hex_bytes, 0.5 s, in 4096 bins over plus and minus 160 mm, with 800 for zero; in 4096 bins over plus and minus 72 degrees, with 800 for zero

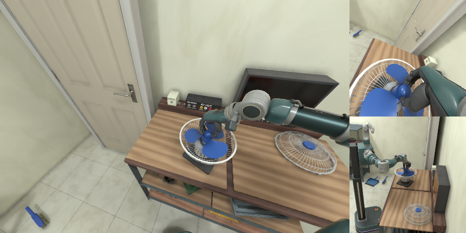R 149 402 341, 0 100 0, -73 0 68, 28, tips 14 22 124, 24 65 125, 7 66 126, -10 42 56, -22 42 51. Base. Camera 594, 0 67 74, 100 0 0

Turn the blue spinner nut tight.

7F680580280D800D3FDE980C8197F38007F37F1800800800800800800800800800800800800
